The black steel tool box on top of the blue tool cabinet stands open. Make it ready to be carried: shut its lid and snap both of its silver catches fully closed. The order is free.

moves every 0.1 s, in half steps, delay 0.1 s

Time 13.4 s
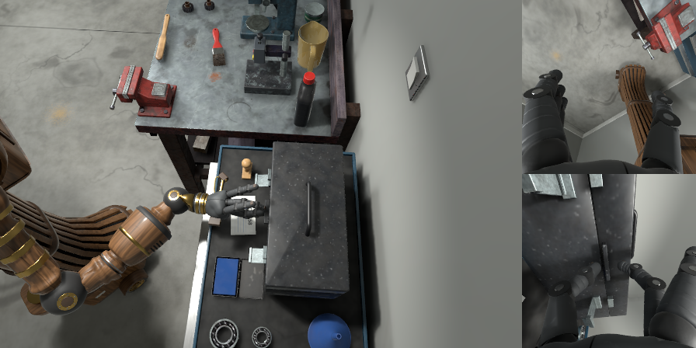C564 R502718331599496487496400500026t500478645i523602629m500521646r477603629e386712275 L320667497500600500566500425126t500576645i523426647m500426647r477426647e250573462

R463516473501502515500t500496500m500503500
R468522460500504516500t500492500m500508500
R477526446500504516500t500497500m500503500
R489524438501504515500t500491500m500509500
R498520434499506512500t500497500m500502500
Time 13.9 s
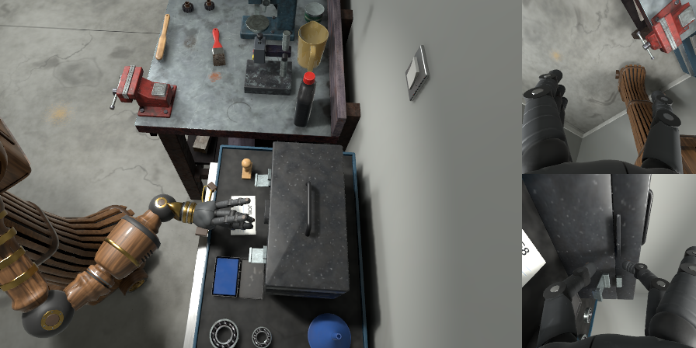C564 R494723322598510486510400500040t500471645i523602629m500528647r477603629e387700262 L320667497500600500566500425126t500576645i523426647m500426647r477426647e250573462

R506512436500510510500t500489500m500510500
R509504443498512508500t500492500m500507500
R508502457499514506500
R505502470497514503500
R502500484498510502500
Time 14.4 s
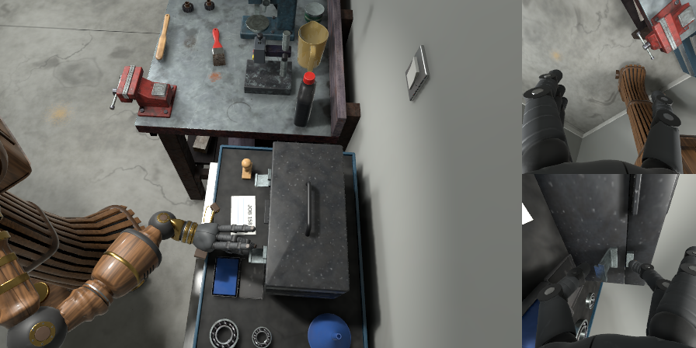C564 R495727306596518477518402499059t500461645i523602629m500538647r477603629e396681254 L320667497500600500566500425126t500576645i523426647m500426647r477426647e250573462

L500500500
hold
R500500500
R502498500 L500498500
R508492500500504500500
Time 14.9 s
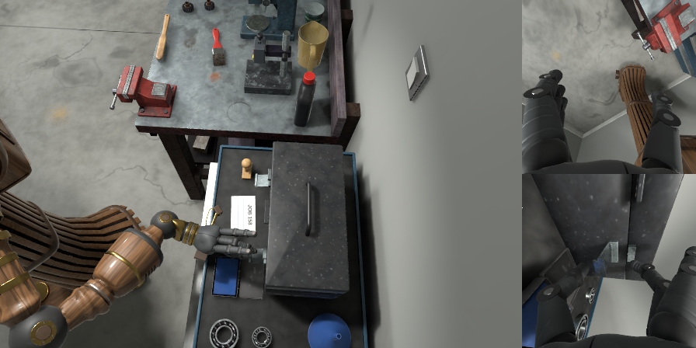C564 R495727303594519473519402499061t500460645i523602629m500538647r477603629e396682254 L320667497500600500567500425126t500576645i523426647m500426647r477426647e250573462

R515484499498510502500
R515474499498516502500
R510466500498516502500
R508460502496516509500
R506458501496514520500 L498500500
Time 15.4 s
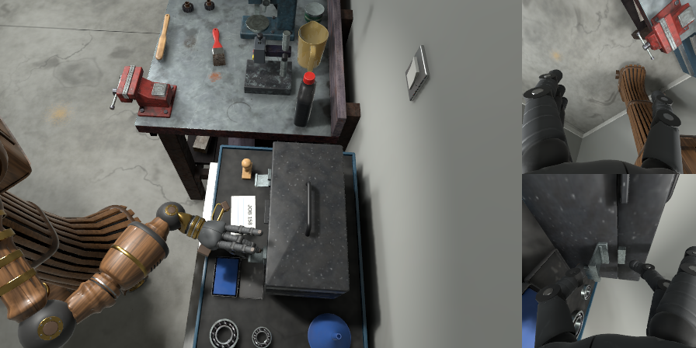C564 R498722303591519463520402498062t500459645i523602629m500538647r477603629e397686257 L320667497500600500567500425126t500576645i523426647m500426647r477426647e250573462

R510460500498512528500
R515466499497512532500
R518474500498510534500t500501500
R520482500498508536500m500499500
R521488498498504536500t500504499i500499501m500494499r500499501
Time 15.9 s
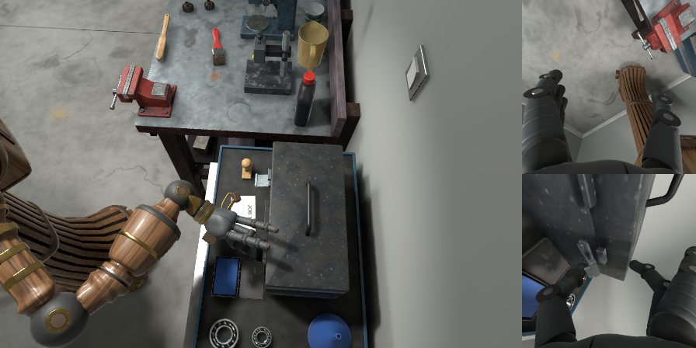C564 R501713303578540453544410498062t500459645i523602629m500538647r477603629e408676260 L320667497500600500566500425126t500576645i523426647m500426647r477426647e250573462

R518492500501502533500t500507499i500496504m500489499r500494505
R510494500502502521500t500509499i500494505m500487498
Rt500500501i500501499m500504500r500501499
Rt500498501m500507501
Rt500502500m500498500
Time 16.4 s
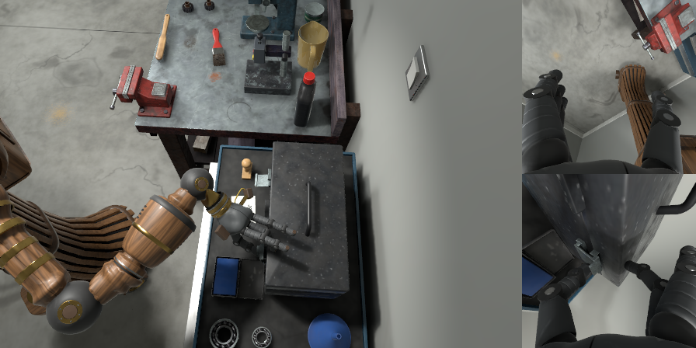C564 R505711303566557451564423496050t500464645i523598633m500531646r477598633e412679266 L320667497500600500566500425126t500576645i523426647m500426647r477426647e250573462

Rt500508499i500499501m500488499r500499501
Ri500496503m500485498r500495504
R500500500t500501500i500501499m500501501r500501499
Rt500509498i500499500m500487497r500499500
R500500500500500502500t500518496i500496503m500474492r500496503
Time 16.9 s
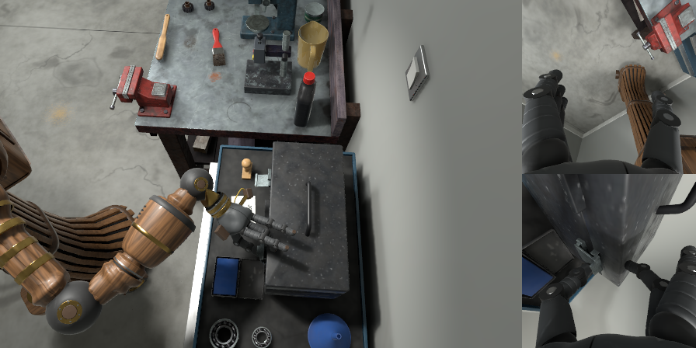C564 R505711303566557451564423496048t500466645i523599632m500531646r477599632e412679265 L320667497500600500566500425126t500576645i523426647m500426647r477426647e250573462

Rt500524493i500494505m500464486r500494505
Ri500494505r500494505
Rt500524493i500493505m500463486r500493505
Ri500493504r500493504
Rt500522493i500493504r500493504
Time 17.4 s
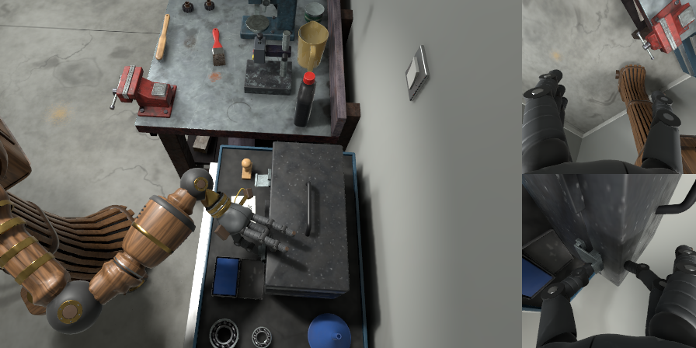C564 R505711303566556451563423497043t500469645i523594636m500530646r477593637e412680266 L320667497500600500566500425126t500576645i523426647m500426647r477426647e250573462

R500502500t500518495m500470490
Rt500507499i500501500m500488498r500501500
Rt500499500i500504498m500501500r500504498
Rt500498500m500502500
Rt500496500m500503500
